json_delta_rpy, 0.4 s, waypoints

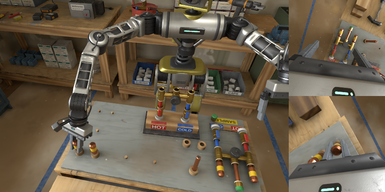R 621 -448 57, 35 -14 -93, -37 -93 0, 24. L 546 272 264, 36 4 -93, 10 -99 0, 110. Base. Camera 1016 -125 739, -73 -8 -67, -12 99 0

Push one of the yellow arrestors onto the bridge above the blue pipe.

{"right": {"position": {"x": -0.1, "y": 0.1, "z": 22.9}, "rotation": {"roll": 0.0, "pitch": 0.1, "yaw": 0.0}, "grip": 0.00}, "base": {"forward": -0.1, "left": -0.1, "turn_left": 0.0}}
